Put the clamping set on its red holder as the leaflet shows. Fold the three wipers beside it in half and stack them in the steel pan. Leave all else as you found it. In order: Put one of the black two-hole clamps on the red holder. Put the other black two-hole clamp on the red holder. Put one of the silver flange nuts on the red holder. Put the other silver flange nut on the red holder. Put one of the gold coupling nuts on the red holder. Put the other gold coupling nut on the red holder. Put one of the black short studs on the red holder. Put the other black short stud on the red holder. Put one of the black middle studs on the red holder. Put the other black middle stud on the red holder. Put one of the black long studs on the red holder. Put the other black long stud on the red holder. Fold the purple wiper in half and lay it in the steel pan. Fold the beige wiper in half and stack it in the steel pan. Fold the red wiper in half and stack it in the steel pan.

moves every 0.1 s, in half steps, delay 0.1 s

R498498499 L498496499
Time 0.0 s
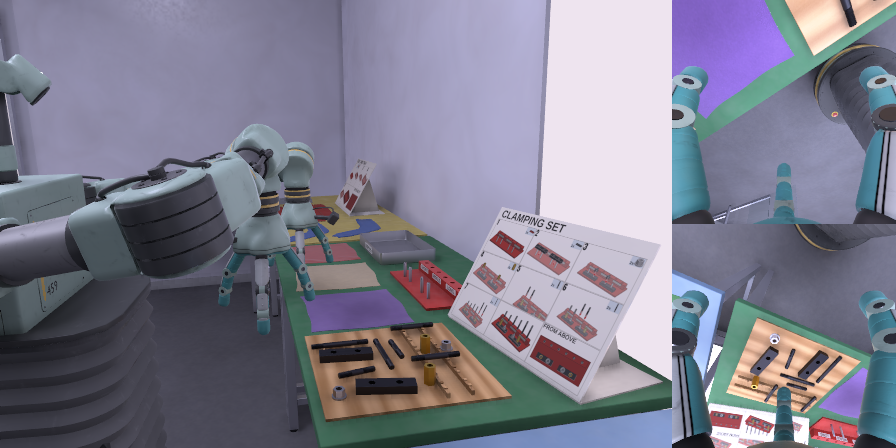C511 R469571438500600500491500600142t500418647i571541647m429541647e458523369 L477582530500600500510500400142t500582647i571459647m429459647e420533572

B502503497
B506510490
R498498499 L498498499 B513520481
L501502503 B519530471
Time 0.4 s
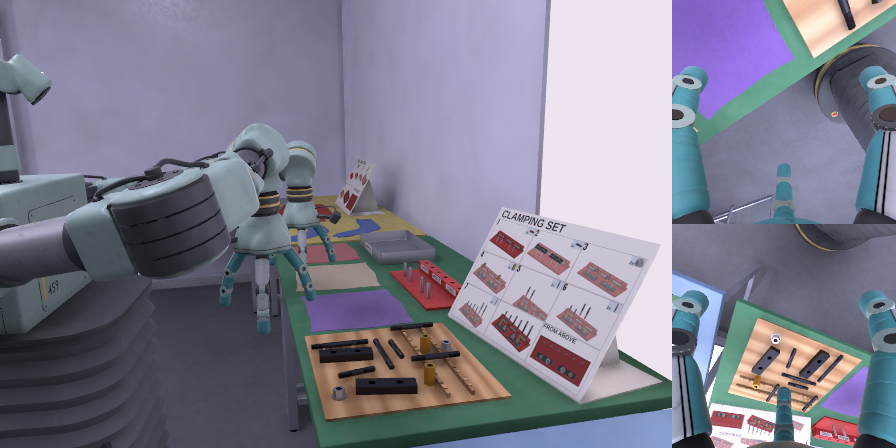C511 R470571437500600500492500600142t500418647i571541647m429541647e458523370 L478581530500600500509500400142t500582647i571459647m429459647e423532573

B525539462
B531546455
B535551450
B537555445
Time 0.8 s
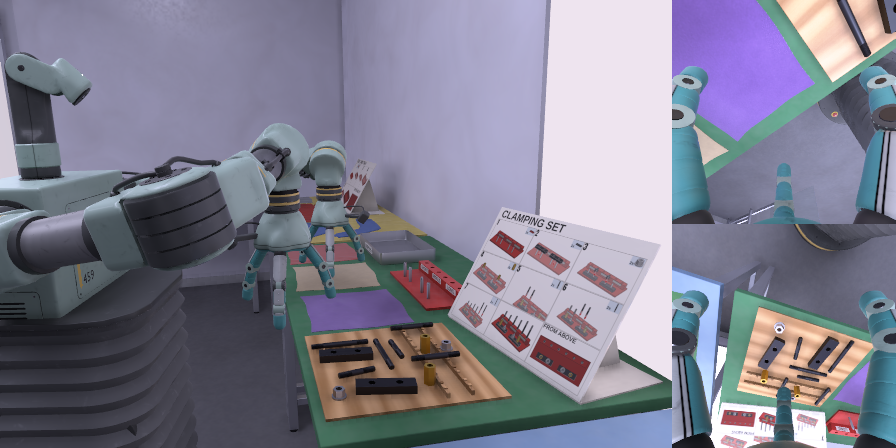C511 R477571442500600500502500600142t500418647i571541647m429541647e459523376 L495582533500600500498500400142t500582647i571459647m429459647e444533581

B539556443
B539556443
B537555446
B534552449
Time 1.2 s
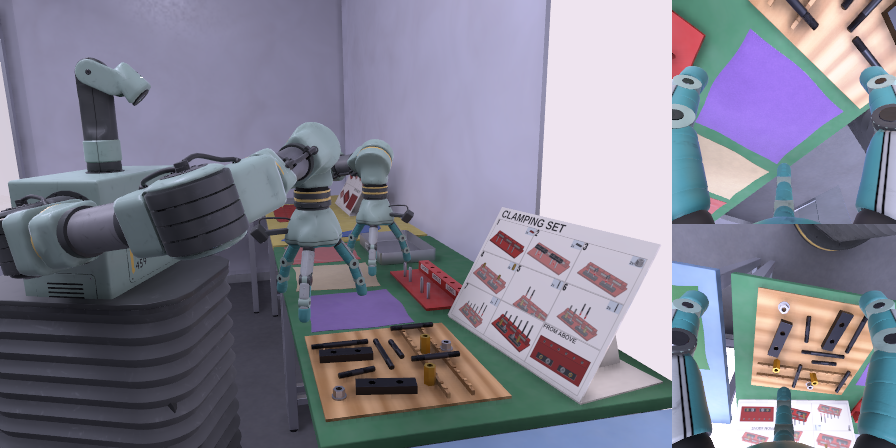C511 R491571448500600500520500598142t500418647i571541647m429541647e460523384 L525582534500600500480500402142t500582647i571459647m429459647e478533589

B531546455
B526538462
B520530470
B513521479
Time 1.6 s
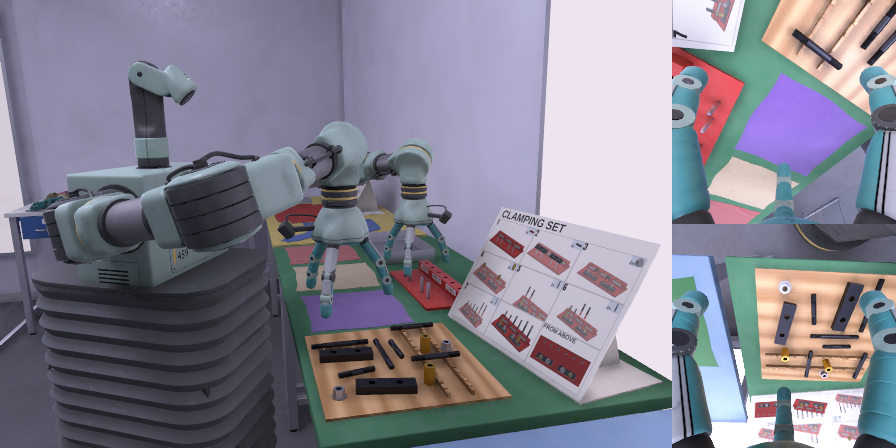C511 R501571450499600500532500595142t500418647i571541647m429541647e462523391 L545582532500600500468500405142t500582647i571459647m429459647e508532592

B507511489
hold
hold
hold
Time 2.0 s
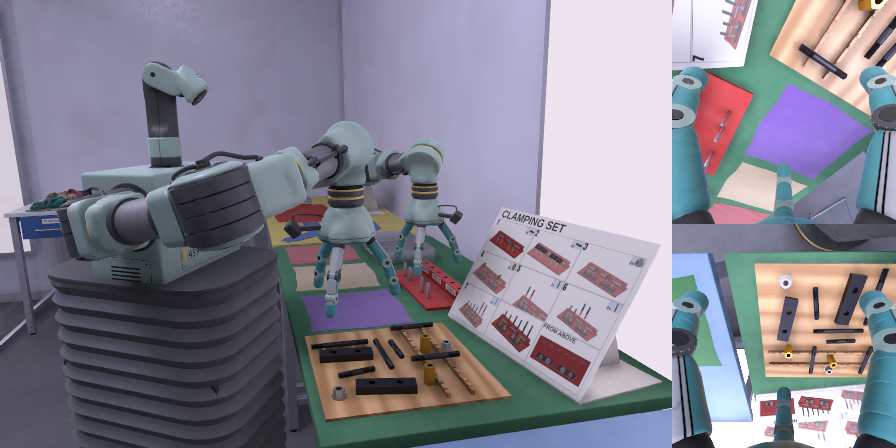C511 R502571450500600500534500594142t500418647i571541647m429541647e463523393 L549582531500600500466500406142t500582647i571459647m429459647e517532592

hold
hold
hold
hold
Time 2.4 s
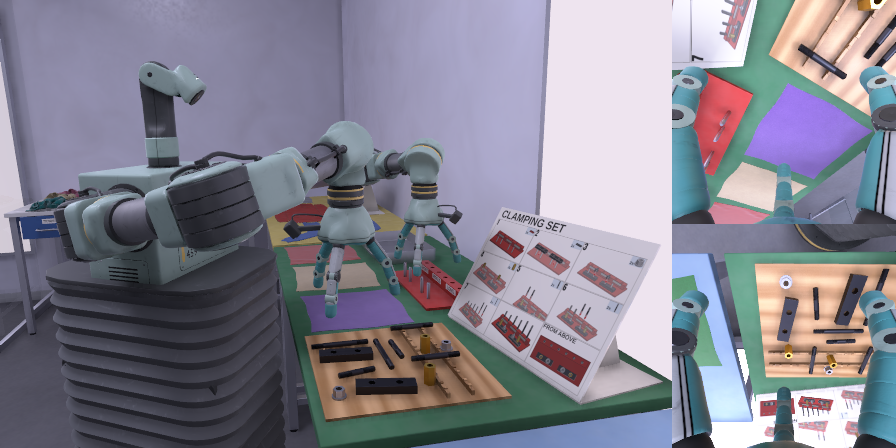C511 R503571450500600500534500594142t500418647i571541647m429541647e463523393 L549582531500600500466500406142t500582647i571459647m429459647e516533592

hold
hold
hold
hold
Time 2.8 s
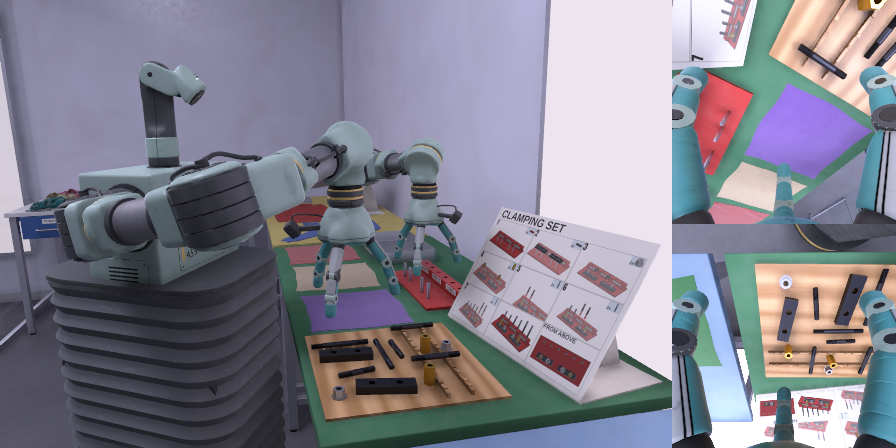C511 R502571450500600500534500594142t500418647i571541647m429541647e463523393 L549582531500600500466500406142t500582647i571459647m429459647e516533592

R496498491500498500500t500506500i495497500m505497500 L490500493500498500500t500494500i495503500m505503500
R494498481500496500500t500512500i490494500m510494500 L481504485500496500500t500488500i489506500m511506500
R490496468500492500500i490494500m510494500 L468510474500494500500t500488500i490506500m510506500
R488496458500490500500t500509499i491495499m509495499 L460514468500492500500t500491500i491505500m509505500
R488496451500488500500t500506500i491495500m509495500 L455516461500490500500t500494500i490506500m509506500
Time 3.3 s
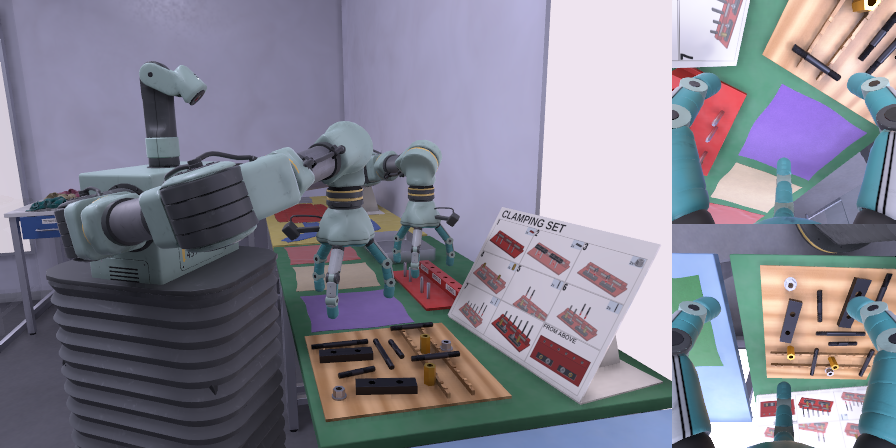C511 R502571447499600500532500595124t500430647i561535647m439535647e461523391 L546583528500600500468500405124t500570647i561465647m439465647e517533592

R488496446500488500500t500505500i490495500m510495500 L452518459500488500500t500495500i490506500m510506500
R487496443500488500500t500506500i490494500m510494500 L448520457500486500500t500495500i490506500m510506500
R487496443500488500500t500507500i490494500m510494500 L446520456500486500500t500494500i490506500m510505500
R487496443500486500500t500508500i490494500m510494500 L446520456500488500500t500493500i490506500m510505500
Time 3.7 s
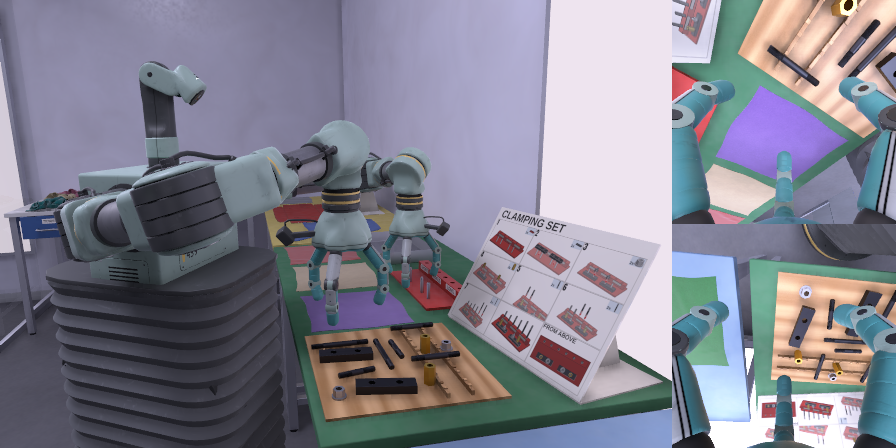C511 R500571438499600500525500597102t500437647i550529647m450529647e455522386 L538587521500600500475500403102t500563647i550471647m450472647e518537588

R487496443500486500500t500508500i490494500m510494500 L448520457500488500500t500492500i490506500m510506500
R487496443500486500500t500508500i490494500m510494500 L448520457500488500500t500491500i490505500m510506500
R487496443498488499500t500508500i490494500m510494500 L450520458500488500500t500491500i496502500m504503500
R487494443499488497500t500509500i489494500m511494500 L448520457500488500500t500491500i496502500m504502500
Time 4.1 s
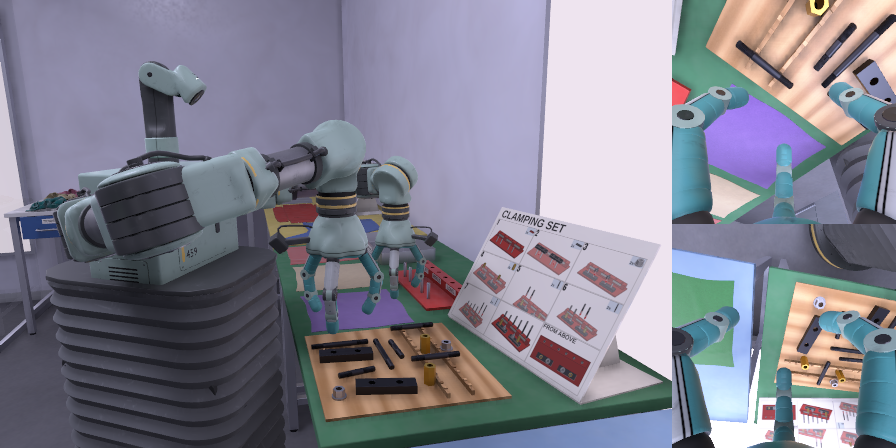C511 R498571428499600500517500599078t500447647i538522647m462522647e449521381 L530591513500600500482500402078t500553647i538478647m462478647e520540583

R487496443498488499500t500510500i489494500m511494500 L448520457500488500500t500491500
R487496443500486500500t500512500i490495500m510495500 L448520457500488500500t500497500i493504499m507504499
R487496443500486500500t500512500i495497500m505497500 L448520457500488500500t500488498i481511495m519511495
R487494443500486500500t500512500i497498500m503498500 L448522457500488500500t500497499i498502499m503502499e508536455
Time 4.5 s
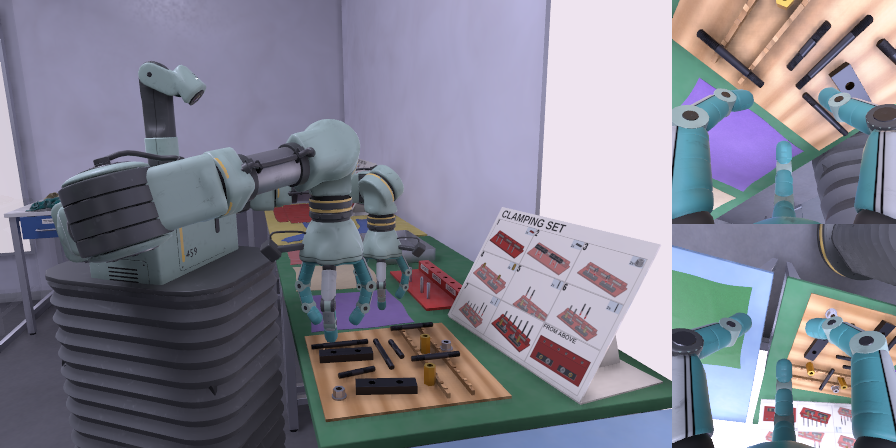C511 R497570418500600500509500600052t500459647i526516647m474516647e442521376 L521595506500600501489501401066t500545647i534480647m466480647e522544576

R486496445500486500500t500503499i498498499m502498499 L450520458498488499500t500497500i505497501m495497501
R488496446500488500500t500507498i488493496m512493496 L447520459500488500500m490494502
R488496446500488500500t500504500i499500500m501500500 L449520460500488500500
R488494446498488499500t500504501 L450520458500486500500
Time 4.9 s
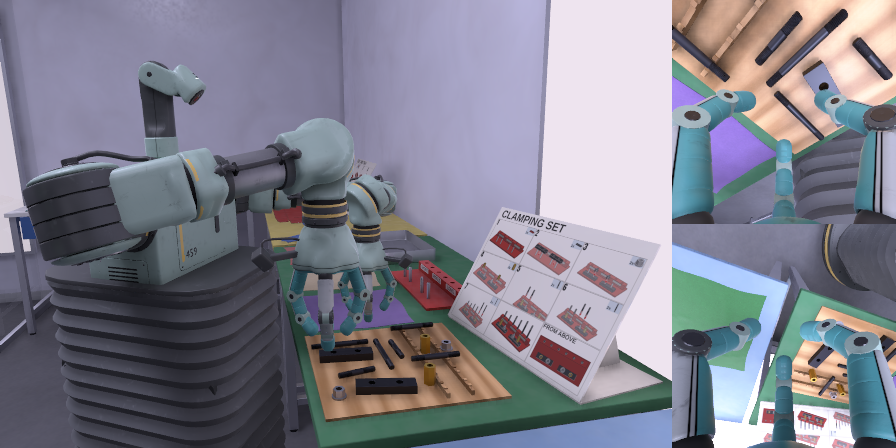C511 R495570408500600501501499600036t500468646i520511645m480511645e435521373 L513599498500600500497500400063t500541647i534480647m466480646e523549568

R488494446498486499500t500502501 L452520459500488500500
R488496451498488499500 L454518462499488502500
R488496458500490500500 L459516470499490502500
R492496469500492500500i501500500m499500500 L467512476498492499500
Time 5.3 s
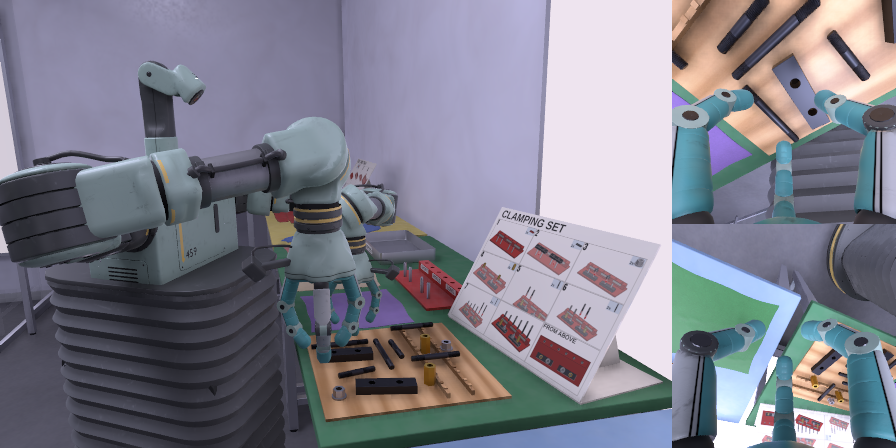C511 R493570399500600500494500600039t500471647i523514647m477514647e430520370 L505602491500600501504501400065t500541647i535479647m465480646e524554558

R495496479 L477508483
R497496489 L487504491498498499500
L494500499
hold
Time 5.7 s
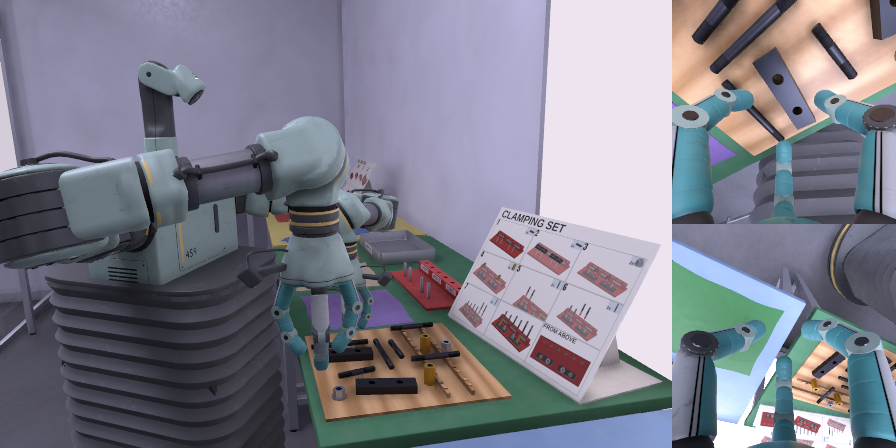C511 R492570395500600500491500600040t500471647i524514647m476514647e427520369 L501604488500600500507500400065t500541647i535479647m465480646e523556553

L498496504500500500500
hold
L499498502
hold
R497496505
hold
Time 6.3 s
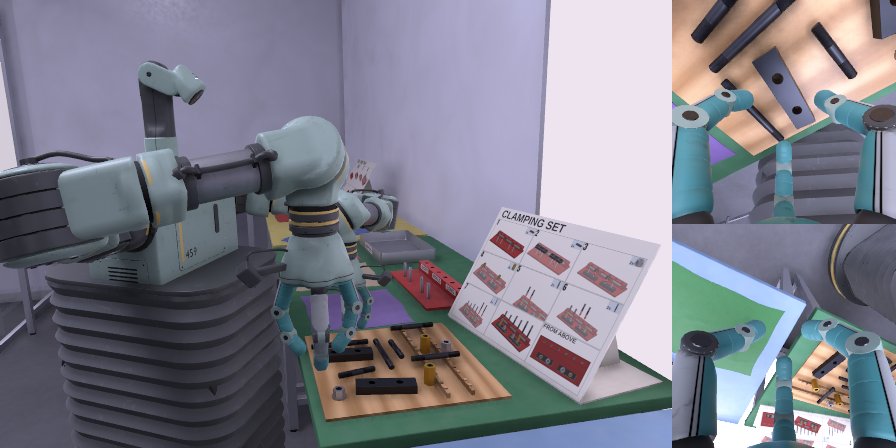C511 R492570395500600500491500600040t500471647i524514647m476514647e427520369 L501604488500600500507500400065t500541647i535479647m465480646e523556553

R497494505
hold
hold
hold
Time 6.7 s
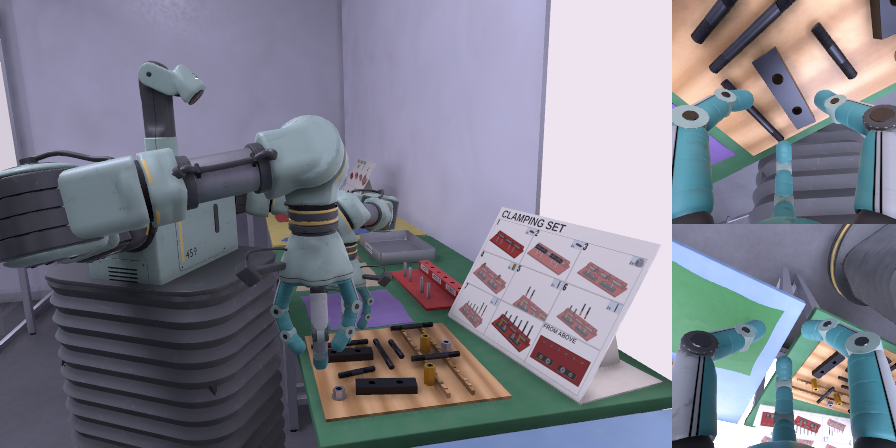C511 R492569395500600500491500600040t500471647i524514647m476514647e427520369 L501604488500600500507500400065t500541647i535479647m465480646e523556553

L498504504
L498514504
L498524504
L498530504
L498532504
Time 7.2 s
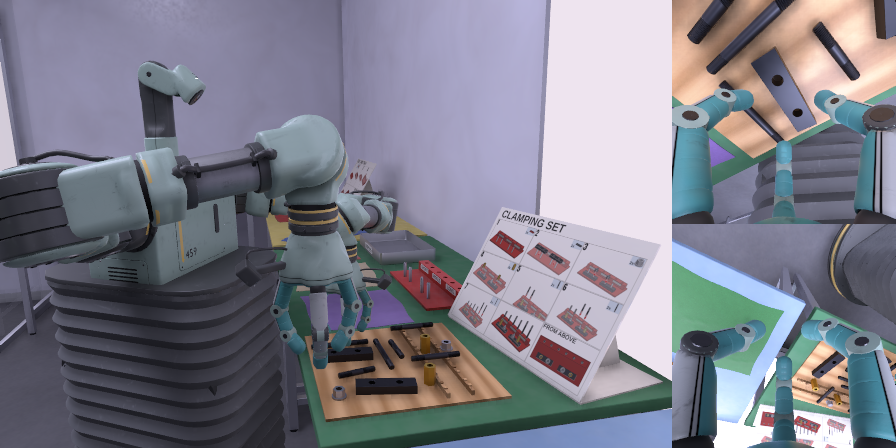C511 R492569395500600500491500600040t500471647i524514647m476514647e427520369 L501606488500600500507500400065t500541647i535479647m465480646e523558554

L498532504
L499532502
L499532502e494528503
L501526503e494526503
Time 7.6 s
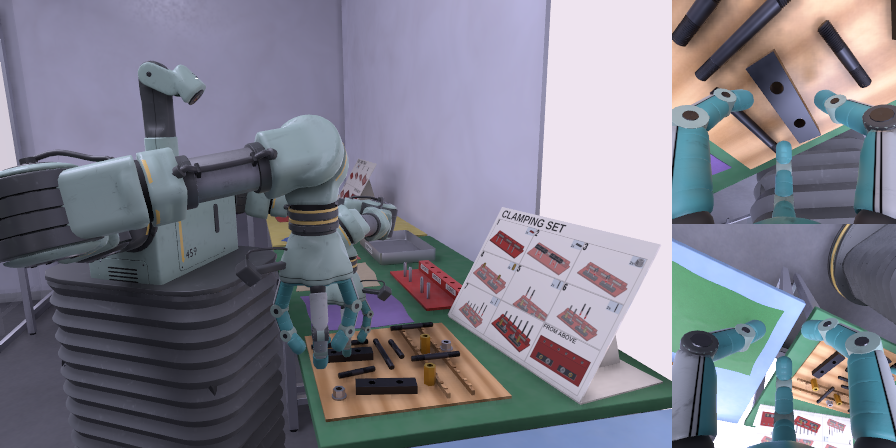C511 R492569395500600500491500600040t500471647i524514647m476514647e427520369 L501612488500600500507500400065t500541647i535479647m465480646e522561554

L498520504499500502500
L498510504
L499504502
hold
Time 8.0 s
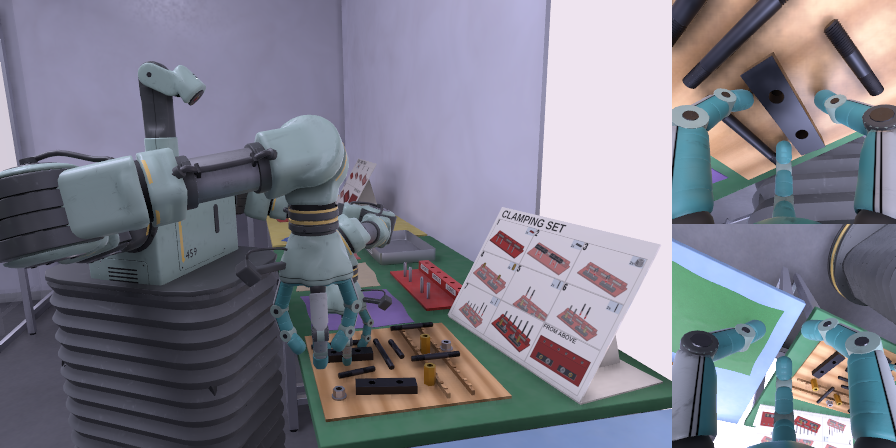C511 R492569395500600500491500600040t500471647i524514647m476514647e427520369 L501616488499600500507500400065t500541647i535479647m465480646e521565555

hold
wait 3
L497496505
hold
hold
